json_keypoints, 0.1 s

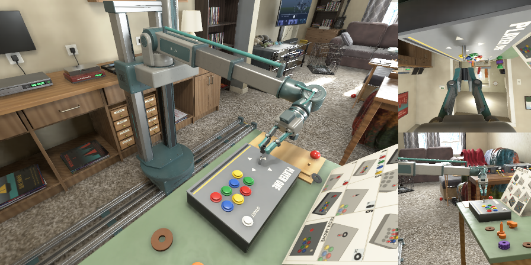R 828 -175 126, -18 -83 -53, 98 -21 0, 13. Base. Camera 1004 -672 513, -57 60 -57, 72 69 1
{"arm": {"points": [848.8, -75.4, 189.2, 811.7, -171.9, 126.1, 843.6, -178.6, 126.1]}, "base": [0.0, 0.0, 0.000]}

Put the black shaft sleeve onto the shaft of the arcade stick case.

{"arm": {"points": [848.1, -75.7, 186.0, 814.2, -172.6, 122.6, 839.9, -178.1, 122.6]}, "base": [0.0, 0.2, 0.000]}
